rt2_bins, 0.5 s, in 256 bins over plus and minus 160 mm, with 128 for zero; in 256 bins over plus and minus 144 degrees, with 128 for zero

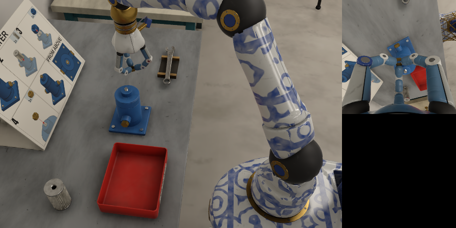R 497 -302 174, -2 -2 -100, -53 85 0, 11, tips 0 -14 132, 12 6 133, -11 6 132. Base. Camera 281 442 861, 8 -64 -76, -99 -13 0

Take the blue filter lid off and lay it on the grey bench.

0 118 63 82 128 128 109 255 128 129 127 126 127 125 130 127 126 128 128 128
